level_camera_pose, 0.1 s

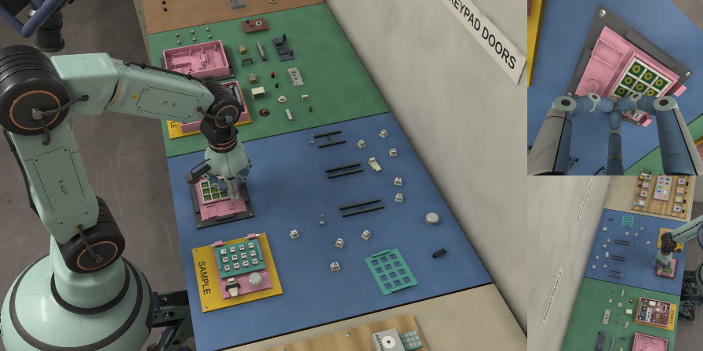R -128 912 786, 1 100 3, -23 -2 97, 7, tips 0 -11 133, 10 5 133, -11 6 133. Base. Camera 936, -5 74 67, 100 6 0
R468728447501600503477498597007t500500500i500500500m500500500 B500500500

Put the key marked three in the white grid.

R468728447501600503477498597000t500501499i497499498m502499498
